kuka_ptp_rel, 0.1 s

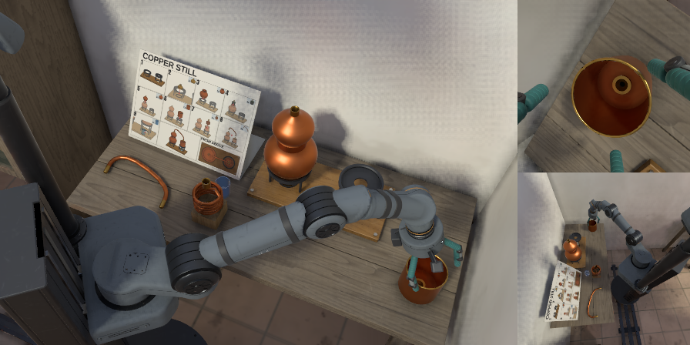R joints 22 -20 64 49 -24 56 -140, 799 -120 841, 31 -13 -94, -77 -61 -17, 128. Torso joints 708. Base. Camera 171 -600 2121, 18 57 -80, 95 -30 1

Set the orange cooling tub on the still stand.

PTP_REL {A1 -0.02, A2 -0.01, A3 0.17, A4 -0.01, A5 0.01, A6 -0.18, A7 0.12}
